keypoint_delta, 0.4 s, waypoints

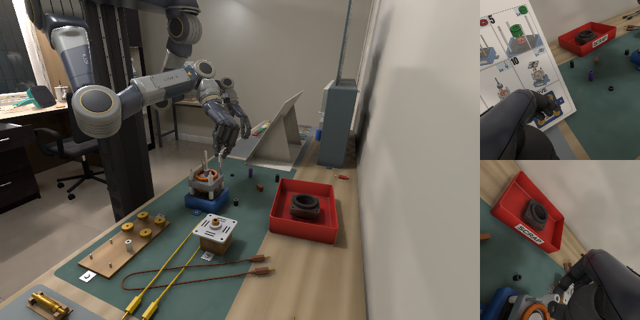R -49 247 637, -19 94 -28, 83 0 -56, 1, tips 15 35 124, 16 56 125, 7 45 63, -10 42 56, -22 42 51. L -24 300 1014, -24 91 -35, -82 0 57, 95, tips 15 8 124, 21 -101 126, 4 -102 125, -13 -102 121, -28 -100 105. Base. Camera 1202, 1 39 92, 100 -2 0

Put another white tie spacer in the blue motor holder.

R500532500504500497496500503t501511496i502489496m500500500r500499500l501499501 L500500500504500497496500502t500500500m500500500r500500500l500499500 B500500500
